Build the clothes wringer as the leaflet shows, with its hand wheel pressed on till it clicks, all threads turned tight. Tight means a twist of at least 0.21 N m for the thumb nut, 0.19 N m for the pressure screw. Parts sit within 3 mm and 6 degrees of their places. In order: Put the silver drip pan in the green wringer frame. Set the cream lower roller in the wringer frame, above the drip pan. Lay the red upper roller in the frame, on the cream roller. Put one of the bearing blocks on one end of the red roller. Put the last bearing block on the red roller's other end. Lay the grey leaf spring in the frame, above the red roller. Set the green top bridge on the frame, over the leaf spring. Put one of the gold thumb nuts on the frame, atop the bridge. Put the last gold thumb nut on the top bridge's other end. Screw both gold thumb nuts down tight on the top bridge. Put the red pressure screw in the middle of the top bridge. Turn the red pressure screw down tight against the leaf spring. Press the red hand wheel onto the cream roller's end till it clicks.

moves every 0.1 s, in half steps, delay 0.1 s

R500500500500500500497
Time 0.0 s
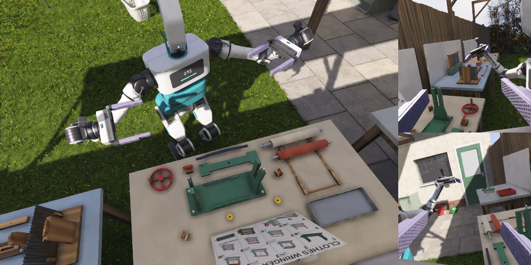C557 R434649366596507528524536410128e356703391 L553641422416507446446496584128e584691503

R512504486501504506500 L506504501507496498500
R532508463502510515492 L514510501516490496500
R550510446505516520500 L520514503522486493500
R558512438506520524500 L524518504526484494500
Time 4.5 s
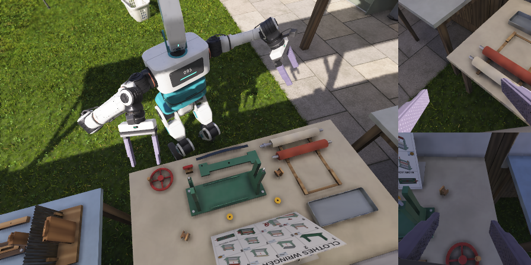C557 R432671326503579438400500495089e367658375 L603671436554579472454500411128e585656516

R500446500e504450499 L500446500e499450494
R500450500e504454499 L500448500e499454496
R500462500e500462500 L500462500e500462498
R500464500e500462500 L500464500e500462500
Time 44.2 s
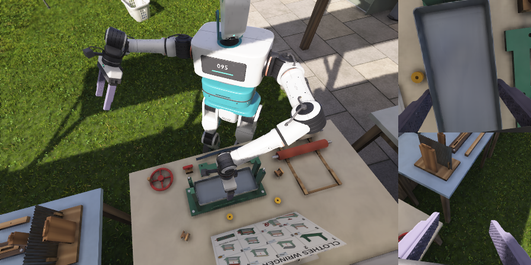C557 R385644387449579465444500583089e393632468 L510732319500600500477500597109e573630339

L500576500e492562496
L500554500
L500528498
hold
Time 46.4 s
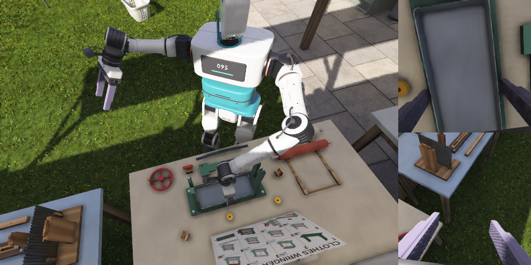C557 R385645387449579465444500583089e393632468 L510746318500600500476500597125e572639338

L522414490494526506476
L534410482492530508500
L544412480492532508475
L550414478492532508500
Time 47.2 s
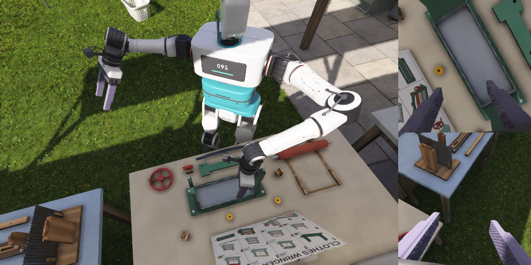C557 R385644387449579465444500583089e393632468 L525711312487599490516512598078e601623343

L550416478488532504492
L548414476488532504500
L548414478486530504500
L550416478486530504500
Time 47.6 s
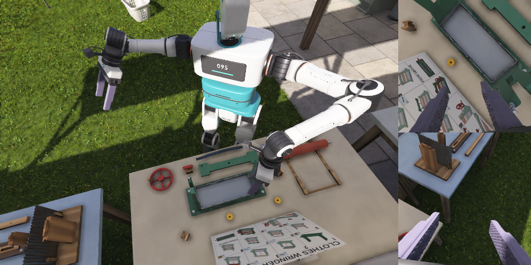C557 R385644387449579465444500583089e393632468 L537690306479596484540524588058e619621353

L550416478486530502500
L550414476484530502500e536494530
L548414476484530502500
L550416476484530502500
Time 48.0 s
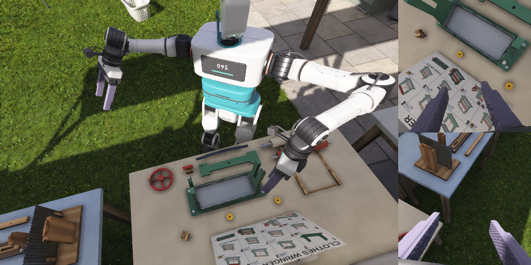C557 R385644387449579465444500583089e393632468 L548671301472593478558535573058e628621360

L550426478484528500500
L538466484488522500500
L520506490492514500500
L508518494
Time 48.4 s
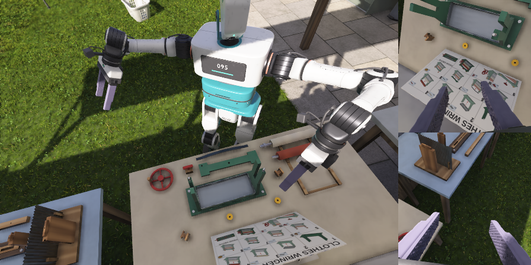C557 R385644387449579465444500583089e393632468 L557659298467591474569542559058e632622363

hold
L500502500
hold
B499500499
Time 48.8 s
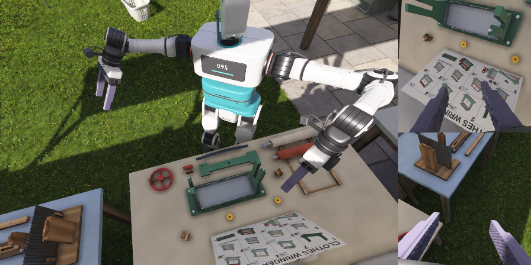C557 R385644387449579465444500583089e393632468 L558661297467591474571542556058e633624363

B494500493
B483500481
B471501467
R500498508 L498496506 B460502455
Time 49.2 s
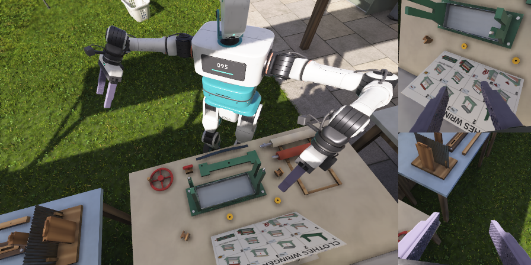C557 R385645396448579468447500585089e397632481 L554662300466591476573542554058e631624364

B451502444
R500498504 L500498500 B444503436
B439504430
L500498502498502500500 B436505426
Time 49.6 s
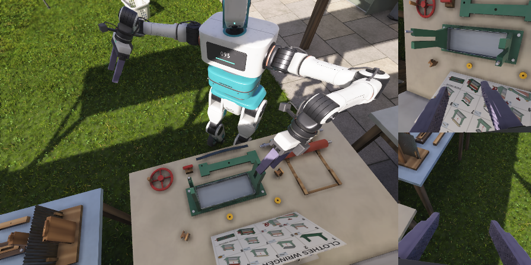C557 R388645442443579477463500593089e417632526 L538662317462591482581542540058e624623366

B435505425
B437504428
B442503433
B448503439
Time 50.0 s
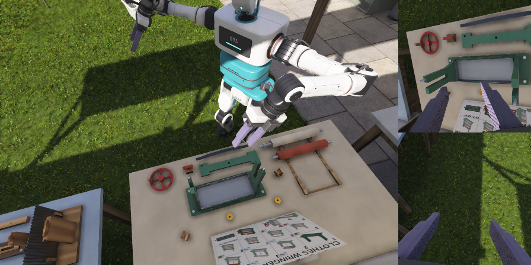C557 R402644492439579488482500598089e442632563 L524661340459591489588542522058e619623370

B456503448
B465502460
R498502497 L500502496 B476501473
R497502495 L500502496 B488500486
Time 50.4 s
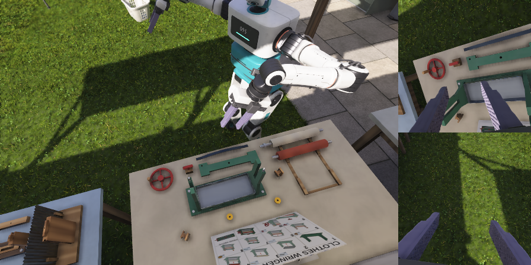C557 R422644531438579499499501600089e474632596 L516661361458590496590543507058e615623374

R496502493 L501502497 B500500496
R497502495 B510500499
L498502497 B519500497
L499502498500498500500 B527499495
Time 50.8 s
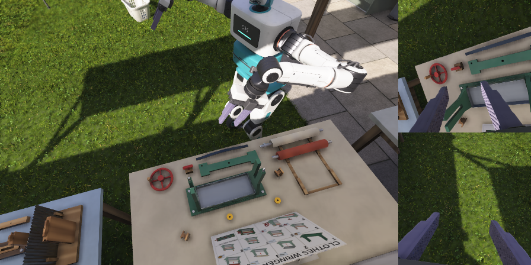C557 R422644533438579500500500600089e472632595 L513661361457590497590543505058e611624372

L497502499 B535499494
B542500492
B549500491
B555500490
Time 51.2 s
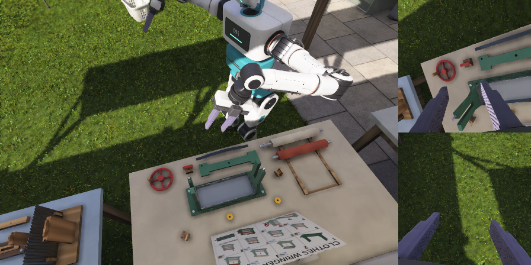C557 R408644528438579501503500600089e459632588 L495661354457590497590543504058e592624363

B560499489
B564499488
B567499487
B568499487
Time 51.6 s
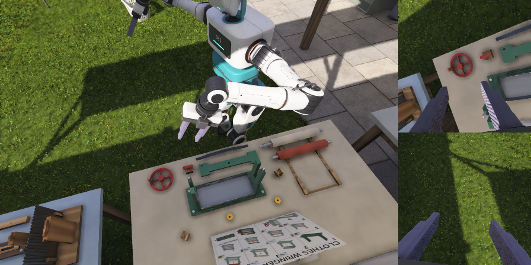C557 R385644521438579503506500600089e437632579 L467662344457590499590543501058e563624349

B569499487
B569499488
B568500488
B565500488
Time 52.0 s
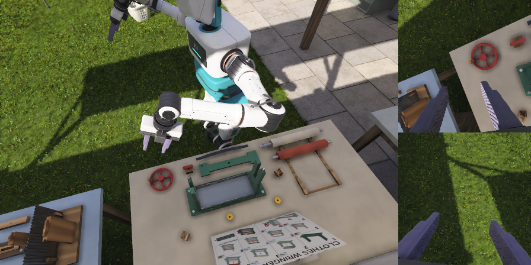C557 R359644514439579506510500600089e414632570 L434662334457590501590543497058e530624335

B561499488
B556499490
B551499491
B544500492
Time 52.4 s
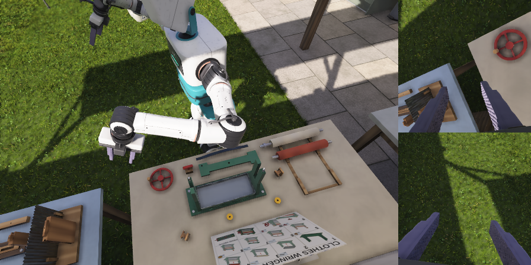C557 R336645509439579508513500599089e394632563 L405662326458590502590543494058e503624325

B536500493
B528500495
B520500496
B512500498
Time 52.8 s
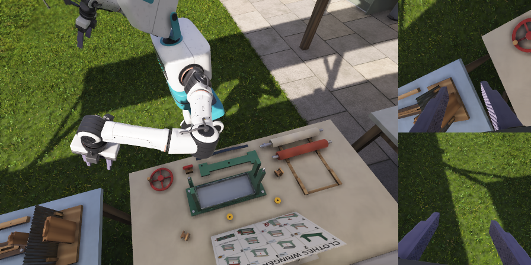C557 R324645506439579509515500599089e385632560 L390662323458591503590543493058e490624320

hold
B500500504
B500500510
B501500516
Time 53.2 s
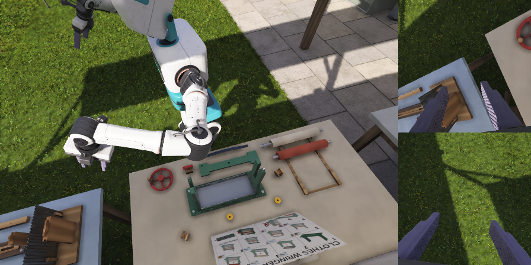C557 R322644505439579509515500599089e381632558 L388661321457590503590543493058e489624319

B502500522
R499500498 L502500499 B503500527
B503500532
B503500538
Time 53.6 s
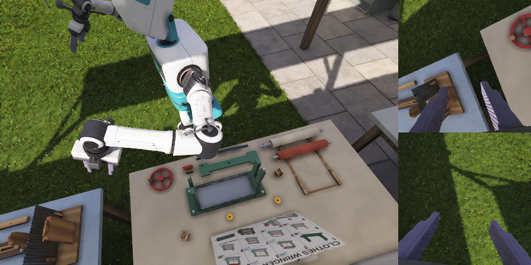C557 R318644493439579504507500600089e372632550 L397661315457590500590543500058e499624321

R500500497 B504500543
B504500548
B504500553
R500500500 L502500499 B504500557
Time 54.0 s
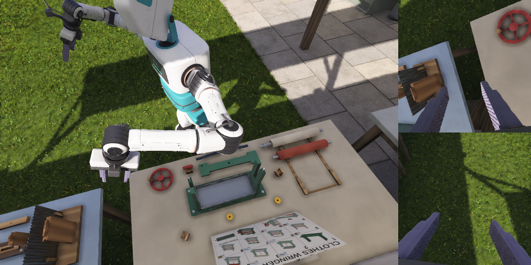C557 R312645471439579496494500600089e358632534 L415662306458590494590543512058e517624325

B505501561
B505501565
B505500569
B506500572
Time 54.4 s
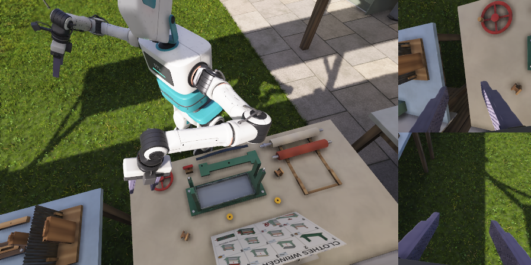C557 R311645443440579486478500597089e347632516 L439661297459590487586543527058e533624332

R500500500 L501500502 B506500575
B506501578
B506501580
L502500500 B506500582
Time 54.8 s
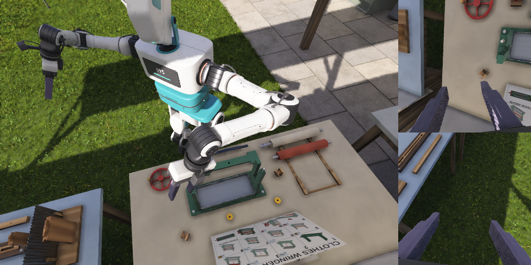C557 R316645401446579471453500588089e332632475 L479662293464590477577543548058e564624353

B506500583
B507501584
B507501585
B507500586
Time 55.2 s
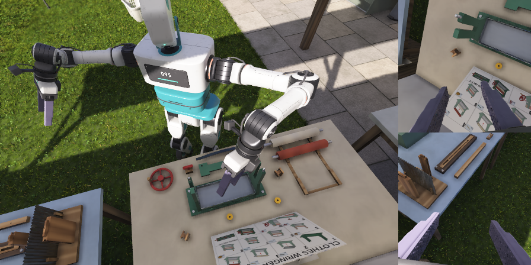C557 R333645362455579458433500574089e329632437 L517662298471590469562543566058e584624378

B506500585
B506501584
B506501584
B507500583
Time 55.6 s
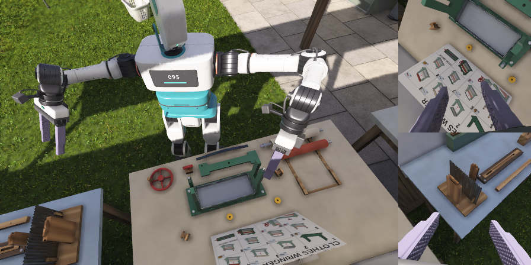C557 R355645331465579449418500557089e333632409 L549662311479590463546543578058e595624401

B507500581
B506500578
B506501576
B506501573
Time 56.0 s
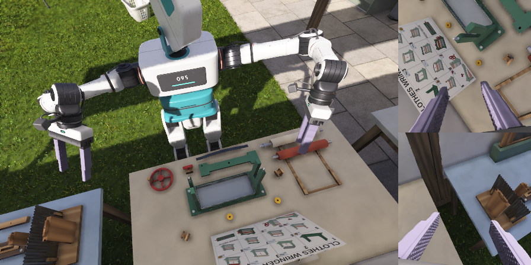C557 R391645302481579442405500532089e351632367 L583662336490590458523543587058e603624438

L500500500 B505500570
B505500567
B505500563
B505500559
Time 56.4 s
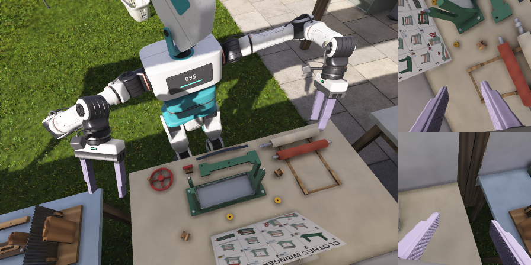C557 R423645288493579439401500511089e369632343 L604661361499590457504543590058e601624464

R500500500 B504500554
L499500498 B504501549
B503501545
B503500540
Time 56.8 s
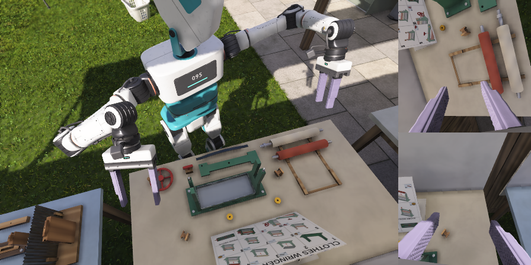C557 R449645281503579439400500495089e386632328 L616662382506590457489543590058e597624483

R498500501 B503500535
B502500529
L499500498 B502500523
B501500518
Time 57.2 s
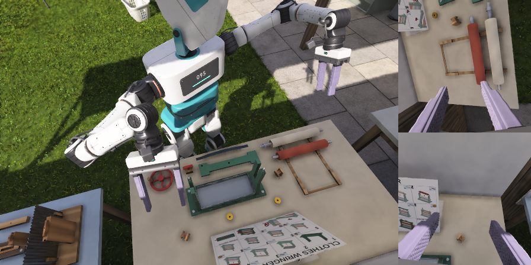C557 R464645279509579439401500486089e395632321 L621662396510590458481543588058e594624492

R497500499 L498500496 B501500512
L499500498 B500500507
hold
hold
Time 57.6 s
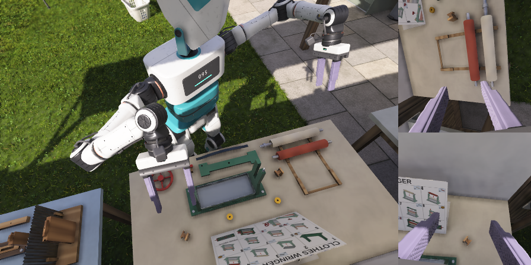C557 R471645279511579439402500482089e400632318 L622662401511590459477543587058e592624497

hold
hold
E498500
E481502
E451504
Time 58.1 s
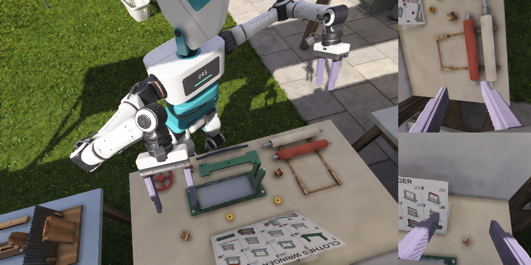C557 R471644279511579439402500482089e400632318 L622662401511590459477543587058e592624497

E419507
E397508
E394509
E411507
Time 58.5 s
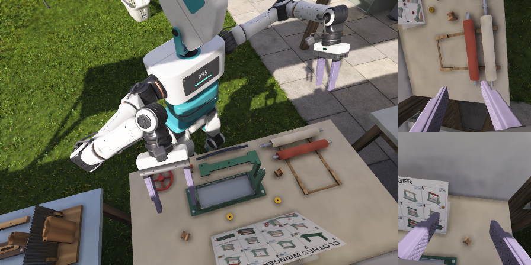C557 R471645279511579439402500482089e400632318 L622662401511590459477543587058e592624497

E443505
hold
hold
hold
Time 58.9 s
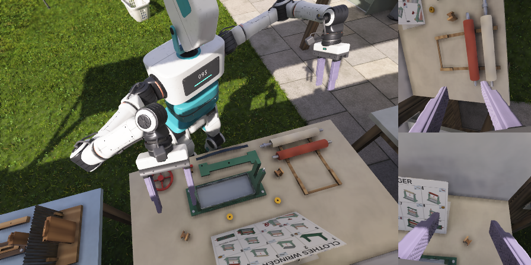C557 R471645279511579439402500482089e400632318 L622662401511590459477543587058e592624497

hold
hold
hold
L499530502
L497562505
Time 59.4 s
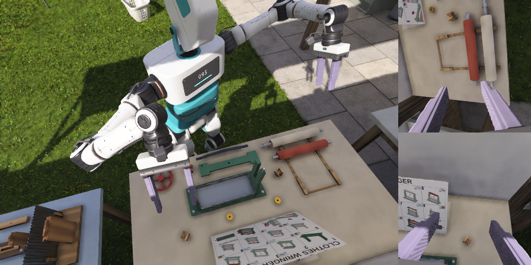C557 R471645279511579439402500482089e400632318 L622664401511590459477543587058e592625497

L497588508
L499600506500502500500
L498606503
L499606502
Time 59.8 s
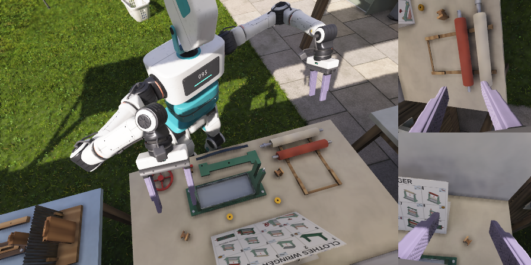C557 R471644279511579439402500482089e400632318 L622685403511591459478542588058e591632501

L501606498
L500608496500502500500e504512493
L501606494e508506484
L501604491
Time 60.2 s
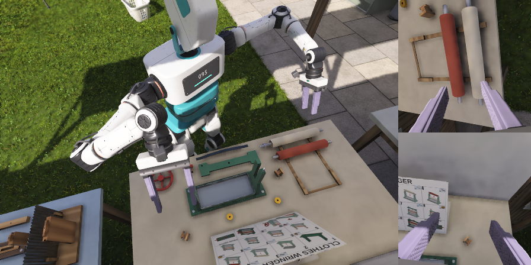C557 R471645279511579439402500482089e400632318 L622708402510591459479542588058e592635500

L501606491
L502602489500502500500
L503584488
L503560488
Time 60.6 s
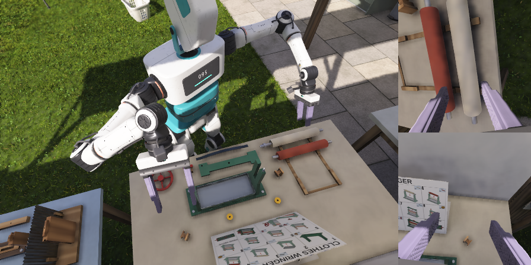C557 R471644279511579439402500482089e400632318 L622730399510591459479542588058e595639493

L503532492
hold
hold
hold
hold
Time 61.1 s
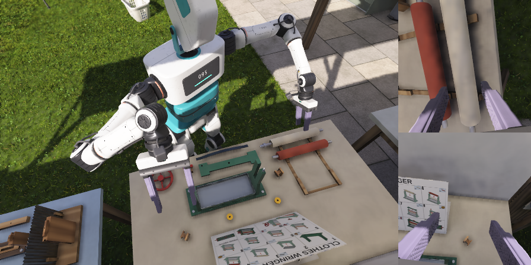C557 R471644279511579439402500482089e400632318 L623734398510591459479542588058e596640490

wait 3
L478514486
L457530475
L457542471
L470548469
